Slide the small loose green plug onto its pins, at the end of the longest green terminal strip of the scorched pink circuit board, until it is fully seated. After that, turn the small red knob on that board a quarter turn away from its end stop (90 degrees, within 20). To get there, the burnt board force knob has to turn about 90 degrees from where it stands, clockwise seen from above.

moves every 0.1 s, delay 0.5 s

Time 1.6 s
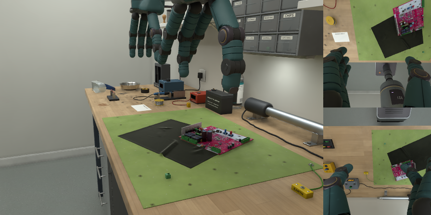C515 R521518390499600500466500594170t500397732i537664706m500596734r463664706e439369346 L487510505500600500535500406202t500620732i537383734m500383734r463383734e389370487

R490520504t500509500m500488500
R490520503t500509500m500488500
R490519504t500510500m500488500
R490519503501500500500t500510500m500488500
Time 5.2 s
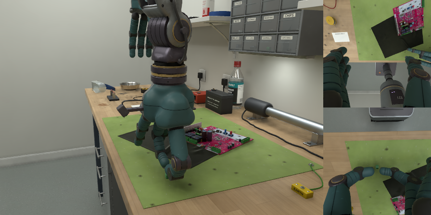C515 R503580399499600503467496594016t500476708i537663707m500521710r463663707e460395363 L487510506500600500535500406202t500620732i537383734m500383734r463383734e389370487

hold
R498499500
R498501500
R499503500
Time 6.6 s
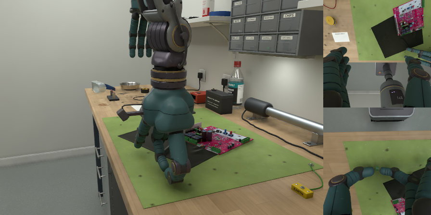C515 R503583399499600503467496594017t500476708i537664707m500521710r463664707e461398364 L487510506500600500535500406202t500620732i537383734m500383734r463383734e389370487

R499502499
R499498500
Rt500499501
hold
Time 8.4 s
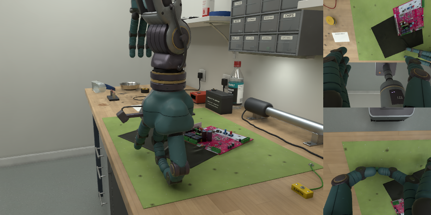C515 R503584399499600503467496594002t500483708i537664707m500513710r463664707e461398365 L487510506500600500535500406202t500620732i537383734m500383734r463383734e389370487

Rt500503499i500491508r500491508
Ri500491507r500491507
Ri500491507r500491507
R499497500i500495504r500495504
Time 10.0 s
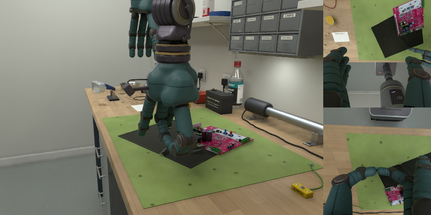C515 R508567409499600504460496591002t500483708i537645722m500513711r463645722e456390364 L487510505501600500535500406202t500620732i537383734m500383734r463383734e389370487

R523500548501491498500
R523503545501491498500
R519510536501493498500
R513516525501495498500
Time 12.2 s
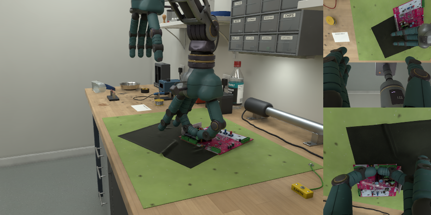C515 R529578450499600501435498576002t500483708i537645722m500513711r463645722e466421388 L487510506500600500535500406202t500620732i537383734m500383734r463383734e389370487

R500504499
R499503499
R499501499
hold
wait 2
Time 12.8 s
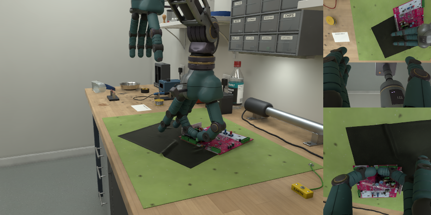C515 R529579450498600501435498576002t500483708i537645722m500513711r463645722e467422388 L487510506500600500535500406202t500620732i537383734m500383734r463383734e389370487

hold
R500499500
R500500500
hold
R499500499
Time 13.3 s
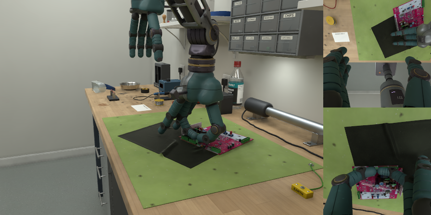C515 R529580450498600501435498576002t500483708i537645722m500513711r463645722e467422388 L487510506500600500535500406202t500620732i537383734m500383734r463383734e389370487

hold
R500499499
R500499500
R500500500
R499500499
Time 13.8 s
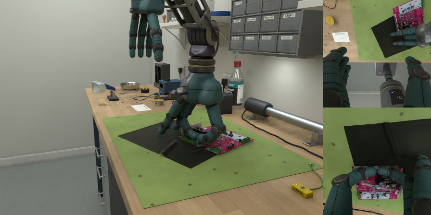C515 R529581450498600501435498576002t500483708i537645722m500513711r463645722e467423389 L487510506500600500535500406202t500620732i537383734m500383734r463383734e389370487

R499500499
hold
R499499499
R499499499
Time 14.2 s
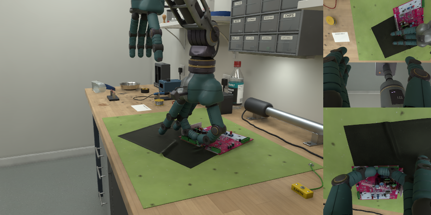C515 R530582450498600501435498576002t500483708i537645722m500513711r463645722e467424389 L487510506500600500535500406202t500620732i537383734m500383734r463383734e389370487

hold
hold
R499498499
hold
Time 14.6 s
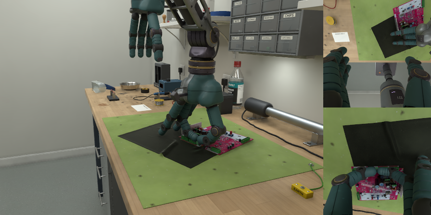C515 R530582450498600501435498576002t500483708i537645722m500513711r463645722e467424389 L487510506500600500535500406202t500620732i537383734m500383734r463383734e389370487

hold
hold
hold
hold
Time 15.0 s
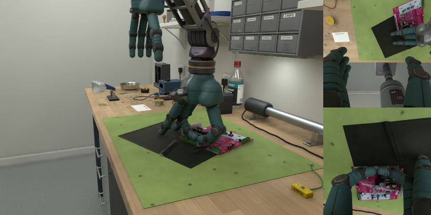C515 R530582450498600501435498576002t500483708i537645722m500513710r463645722e467424389 L487510506500600500535500406202t500620732i537383734m500383734r463383734e389370487

Rt500501499i500503498m500498499r500503498
Rt500499500i500501500m500499500r500501500
Rm500501500
Rt500498500m500502500
Rt500497500i500503498m500504500r500503498
Rt500496500m500504500
Rm500504500
hold
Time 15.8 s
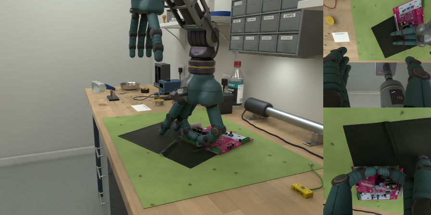C515 R530582450498600501435498576002t500482708i537642724m500513710r463642724e467424389 L487510506500600500535500406202t500620732i537383734m500383734r463383734e389370487

hold
hold
R499496499
R499490499
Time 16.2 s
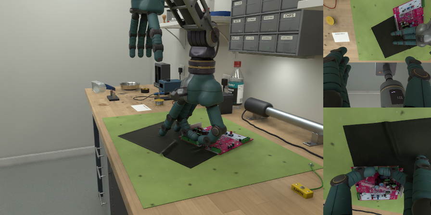C515 R530582450498600501435498576009t500479708i537642724m500517710r463642724e467424389 L487510506500600500535500406202t500620732i537383734m500383734r463383734e389370487

R498488501501499501500i500508495m500501500r500508495
R495491504504499502500i500514489r500514489
R494497505504500503500i500514489r500514489
R495500504503500502500i500514489r500513490
R496500504i500509492r500509492
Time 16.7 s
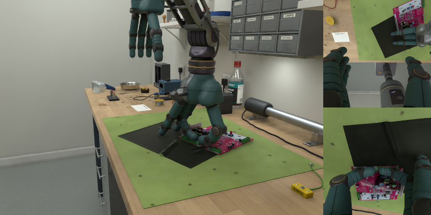C515 R529581450499600501435498576012t500478708i537643724m500518710r463643724e467423389 L487510506500600500535500406202t500620732i537383734m500383734r463383734e389370487

Ri500506495r500506495
Ri500502498r500505496
Ri500505495r500506494
Ri500502498r500503497
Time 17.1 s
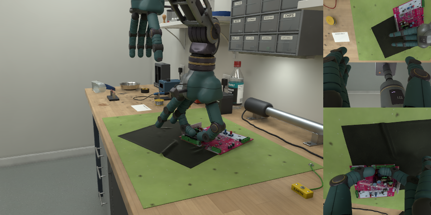C515 R528579453496600505435493576012t500478708i537658712m500519710r463658712e468423386 L487510506500600500535500406202t500620732i537383734m500383734r463383734e389370487

R499499499i500501499
R499501499
R499504499
R499506499
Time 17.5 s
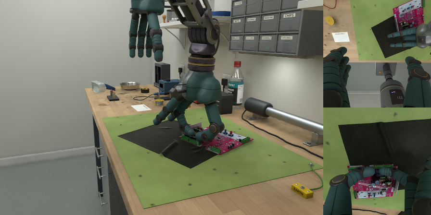C515 R527579453496600505435493576013t500478708i537663708m500519710r463663708e468423386 L487510506500600500535500406202t500620732i537383734m500383734r463383734e389370487

R499506499
R498506500
R498506500t500499501
R498506500
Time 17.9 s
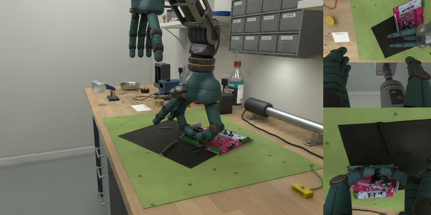C515 R527580453495600505435493576013t500478708i537664707m500519710r463664706e468424386 L487510506500600500535500406202t500620732i537383734m500383734r463383734e389370487

R498506501t500498503
R497506501
Rt500497505
hold
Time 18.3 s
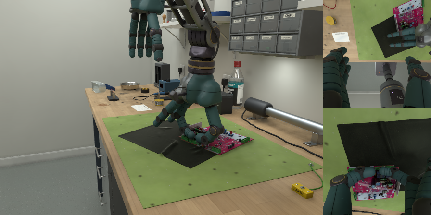C515 R528582453496600505435493576011t500480706i537664707m500519710r463664706e468425387 L487510505501600500535500406202t500620732i537383734m500383734r463383734e389370487

Rt500496506
hold
R499499500500500500500t500493506m500502500
R498500500500500501500t500492506
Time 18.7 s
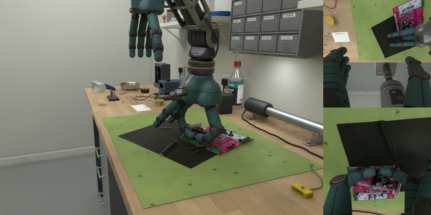C515 R528582453496600505435494576010t500480705i537664707m500519710r463664706e468425387 L487510506500600500535500406202t500620732i537383734m500383734r463383734e389370487

R497498500t500492506m500502500
R498493499t500493505
R499486499t500493504
R500478499
R505473502501504500500t500502498
R513472506501509499500t500504496
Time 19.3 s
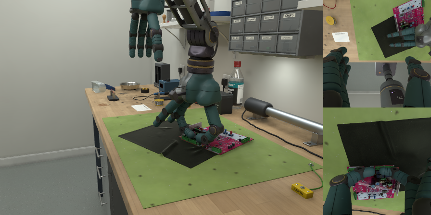C515 R527581453496600504435494576014t500478708i537664707m500520710r463664706e468424387 L487510506500600500535500406202t500620732i537383734m500383734r463383734e389370487

R525479512501517498500t500505496
R536489519502523498500
R542497522502527497500
R546500522502528496500
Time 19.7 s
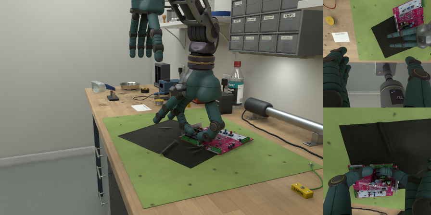C515 R528576453496600505435494576021t500471712i537664707m500521710r463664706e467420386 L487510506500600500535500406202t500620732i537383734m500383734r463383734e389370487

R544500522502528495500
R542501521502527495500
R536506519502523495500
R524515513501516495500
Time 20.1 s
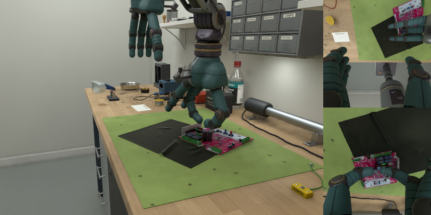C515 R539569459500600508457493590017t500476708i537664707m500521710r463664706e467425391 L487510506501600500535500406202t500620732i537383734m500383734r463383734e389370487

R513521507501508496500
R505518502501503497500
R502511499
hold
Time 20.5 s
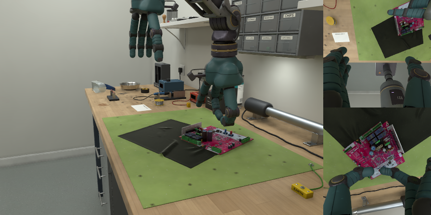C515 R557570468506600508494493600017t500476708i537664707m500521710r463664706e466443402 L487510506501600500535500406202t500620732i537383734m500383734r463383734e389370487

R498500498
hold
hold
R500502498500500499500
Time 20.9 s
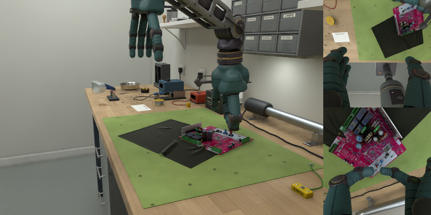C515 R562577472509599507505492600017t500476708i537664707m500521710r463664706e466454405 L487510506501600500535500406202t500620732i537383734m500383734r463383734e389370487

R501505498500499498500
R500507498
R499505498
R498502498
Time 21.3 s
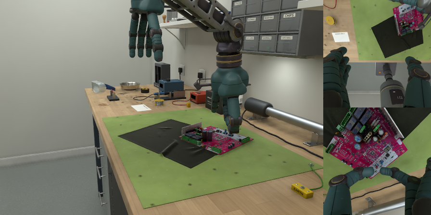C515 R562578472510599508505492600017t500476708i537664707m500521710r463664706e466453405 L487510506500600500535500406202t500620732i537383734m500383734r463383734e389370487

R498500498
hold
hold
hold
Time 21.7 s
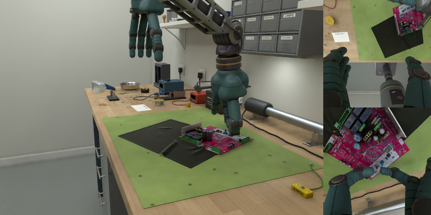C515 R563580472512599508504492600017t500476708i537664707m500521710r463664706e466455405 L487510506500600500535500406202t500620732i537383734m500383734r463383734e389370487

hold
hold
R498497498
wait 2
R498498498
hold
Rt500504500m500495500
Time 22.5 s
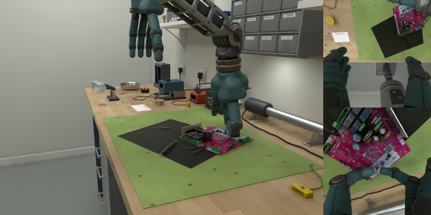C515 R563581471512599508504492600017t500476708i537664707m500521710r463664706e466454405 L487510506500600500535500406202t500620732i537383734m500383734r463383734e389370487

hold
Rt500504500m500495500
Rt500504500m500495500
Rt500504500m500495500
Rt500504500m500495500
Rt500505500m500499500
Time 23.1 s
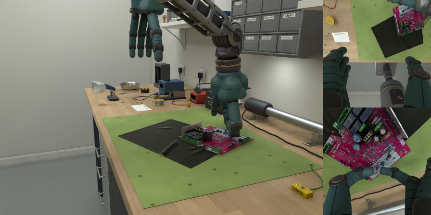C515 R563581471512599508504492600013t500477708i537664707m500519711r463664706e466454405 L487510506500600500535500406202t500620732i537383734m500383734r463383734e389370487

Rt500505500m500501500
Rt500501500
Rt500501498i500497502m500494497r500497503
Ri500494505r500494505
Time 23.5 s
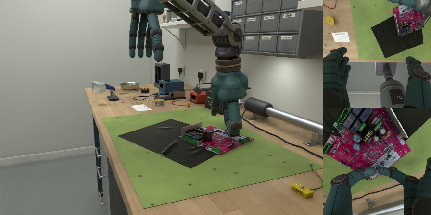C515 R563581471512599508504492600003t500482708i537664707m500513711r463664706e466454405 L487510506500600500535500406202t500620732i537383734m500383734r463383734e389370487

Rt500501498i500494505r500494505
Rt500503498i500494505
Ri500495504m500494497r500495504
Rt500504498i500495504m500493497r500494505
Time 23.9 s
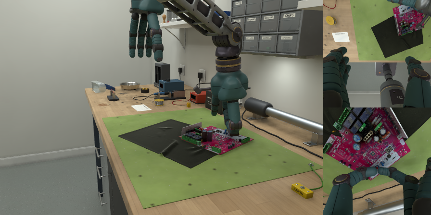C515 R563581471512599508504492600000t500485708i537663707m500513711r463664707e466454405 L487510506500600500535500406202t500620732i537383734m500383734r463383734e389370487

Ri500495504r500494505
Rt500505497i500495503m500492496r500495504
hold
Rt500506497i500497502m500490495
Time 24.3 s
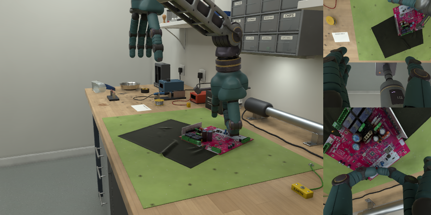C515 R563581471512599508504492600000t500484708i537656713m500512710r463657712e466454405 L487510506500600500535500406202t500620732i537383734m500383734r463383734e389370487

hold
Rt500506496i500497502m500489494r500498501
hold
Rt500507495i500497502m500488493r500497502
Rt500508495i500497502m500487493r500495503
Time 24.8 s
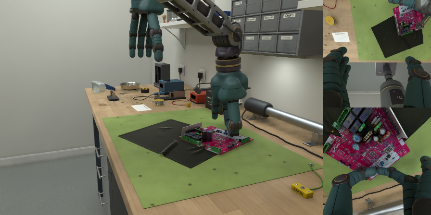C515 R563581471512599508504492600000t500484708i537649718m500512711r463651718e466454405 L487510506500600500535500406202t500620732i537383734m500383734r463383734e389370487

hold
Ri500497502m500486492r500495503
hold
Rt500509494i500497502m500484491r500497502
Rt500510494i500497502r500497502
Ri500496502m500483490r500497502
hold
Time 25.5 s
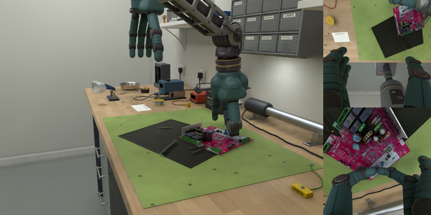C515 R563581471512599508504492600000t500484708i537643722m500512711r463643722e466454405 L487510506500600500535500406202t500620732i537383734m500383734r463383734e389370487

R498498498501506500500t500511493i500497502m500482489r500497502
R499498498502517501500
R499498498504531502500i500497502m500480488r500496502
R499498498506542503500
R498498498507549504500t500512492i500496502m500479487r500497502
R498498498507551504500
R498499498507551504500t500513492i500496502m500478486r500497501
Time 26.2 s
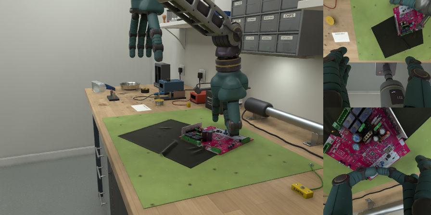C515 R563581471512599508509491599000t500484708i537639725m500512711r463639725e466454405 L487510506500600500535500406202t500620732i537383734m500383734r463383734e389370487

R498499498507551504500
R497499498507549504500t500514491i500497502m500477485r500497501
R497499499506541503500i500497502m500476485r500497501
R497499499504529502500
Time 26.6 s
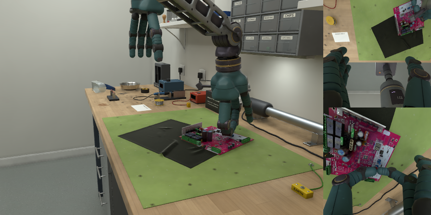C515 R563581471512599507565486575000t500484708i537635727m500512711r463636727e465453407 L487510506500600500535500406202t500620732i537383734m500383734r463383734e389370487

R498499499502515501500t500515490i500496502m500475483r500497502
Rm500474483r500497502
hold
Rt500516489i500497501m500473482r500496502
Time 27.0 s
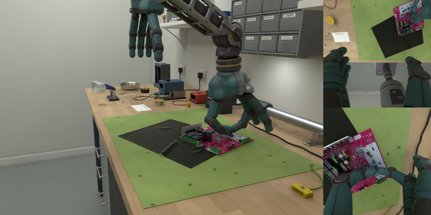C515 R563581471512599507598487513000t500484708i537632728m500512711r463632728e463453409 L487510506500600500535500406202t500620732i537383734m500383734r463383734e389370487

R498499498t500515490i500497501m500476484
R498498498t500507496i500499500m500488494r500499500
Rt500499500i500502499m500499500r500502499
R498497498m500501500
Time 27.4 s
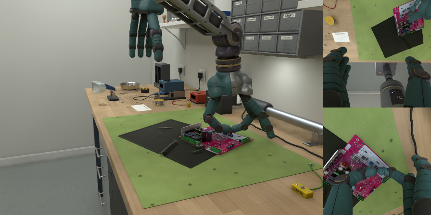C515 R563581471512599507599488492000t500484708i537628730m500512711r463628730e463454409 L487510506500600500535500406202t500620732i537383734m500383734r463383734e389370487

R498497498t500498500m500502500
R498495499t500497500m500503500
R499492499t500495500i500509496m500506500r500509496
R499487498t500491500i500520489m500510500r500521488
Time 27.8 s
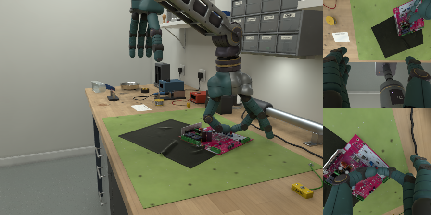C515 R563581471512599507599488493000t500484708i537626731m500512711r463626732e463453409 L487510506500600500535500406202t500620732i537383734m500383734r463383734e389370487

R498481497t500493500i500522487r500522487
R497472497i500521486r500521486
R495464497i500518487r500517487
R490455494i500513490r500512490
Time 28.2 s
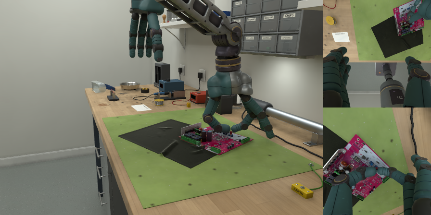C515 R563580471512599507599488493004t500482708i537628730m500514711r463628731e463452409 L487510506500600500535500406202t500620732i537383734m500383734r463383734e389370487

R485449490i500508493r500508493
R484452490
R486462491
R491479494i500504496
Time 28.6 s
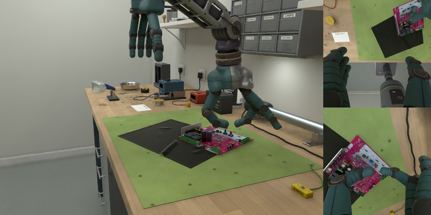C515 R563573471513599508599488493020t500475708i537653716m500523711r463653716e462442409 L487510506500600500535500406202t500620732i537383734m500383734r463383734e389370487

R497491496
hold
hold
Ri500506495
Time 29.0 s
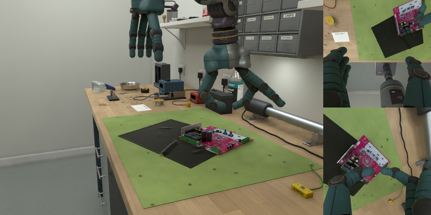C515 R558555468514599508599487493021t500474708i537660710m500523711r463663707e458421406 L487510506500600500535500406202t500620732i537383734m500383734r463383734e389370487

hold
Ri500504496
Ri500500499
R499498499
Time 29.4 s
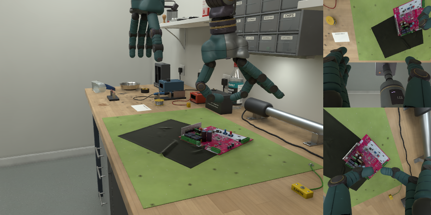C515 R556551467513599507599488493021t500474708i537660710m500523711r463664707e458420405 L487511506500600500535500406202t500620732i537383734m500383734r463383734e389370487

hold
Ri500501500
hold
hold
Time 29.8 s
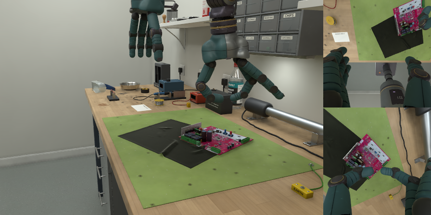C515 R556551467512599507599488493021t500474708i537665706m500523711r463664707e458420405 L487510506501600500535500406202t500620732i537383734m500383734r463383734e389370487

hold
hold
hold
hold
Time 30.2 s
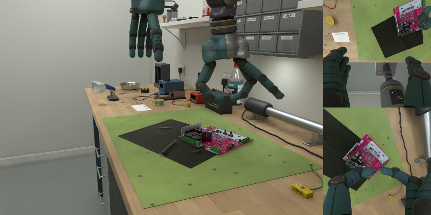C515 R556551467512599507599488493021t500474708i537665705m500523711r463664707e458420405 L487510506500600500535500406202t500620732i537383734m500383734r463383734e389370487

hold
hold
hold
hold
